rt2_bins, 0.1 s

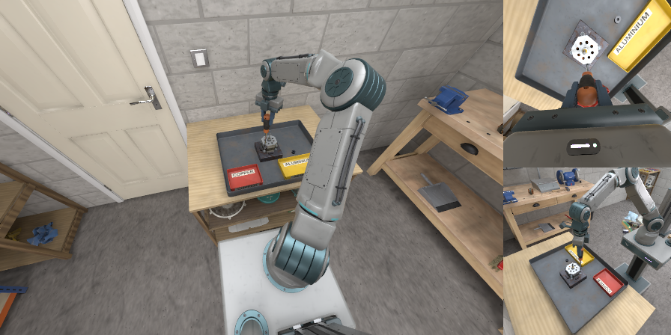R 623 -74 265, -1 1 -100, -74 -67 0, 31. Base. Camera -2 134 756, 60 -13 -79, -21 -98 0

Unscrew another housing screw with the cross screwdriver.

0 128 128 129 127 128 85 255 128 128 128
